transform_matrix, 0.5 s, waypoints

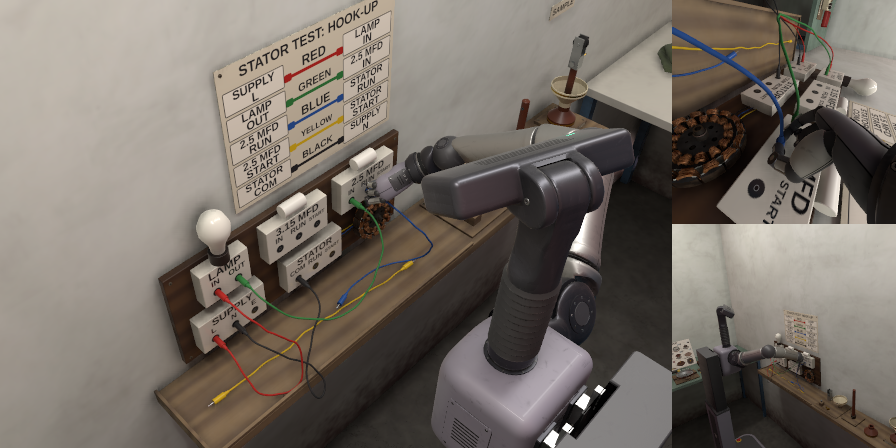R 562 -297 218, 76 -8 -64, 3 100 -9, 1, tips 16 30 91, 16 50 91, 5 38 53, -8 36 47. Base. Camera -167 515 1181, 52 -50 -70, -70 -71 -1
matrix: -0.645 0.028 0.764 0.562 -0.049 0.996 -0.078 -0.297 -0.763 -0.088 -0.641 0.218; gripper: 0.001; thumb: 0.016 0.030 0.091; index: 0.016 0.050 0.091; middle: 0.005 0.038 0.053; ring: -0.008 0.036 0.047
base: 0.000 0.000 0.000

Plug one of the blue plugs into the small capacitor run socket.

matrix: -0.643 0.036 0.765 0.559 -0.046 0.995 -0.085 -0.297 -0.764 -0.090 -0.639 0.219; gripper: 0.003; thumb: 0.016 0.028 0.091; index: 0.016 0.051 0.091; middle: 0.005 0.038 0.052; ring: -0.008 0.036 0.046
